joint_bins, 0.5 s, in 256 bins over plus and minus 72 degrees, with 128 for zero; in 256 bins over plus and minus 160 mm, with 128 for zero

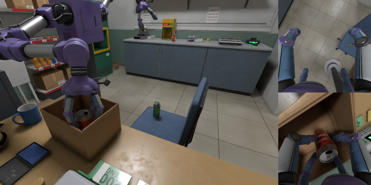R joints -1 69 96 84 -104 124, 500 -672 922, 11 -28 -95, 6 -95 29, 79, tips 0 -49 179, 49 0 179, 0 49 179, -48 0 178. L joints 17 125 130 -96 80 -11, 466 414 1261, 41 15 -90, 84 -45 30, 195, tips 0 110 179, 110 0 179, 0 -110 179, -110 0 179. Camera 855 -1005 1283, -28 83 -48, 95 32 -1

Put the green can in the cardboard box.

129 133 130 134 126 121 102 128 128 128 128 128 128 128 126 128 128 128 128 128 128 128 128 128 128 255 128 128 128 128 128 128 128 128 128 128 128 128
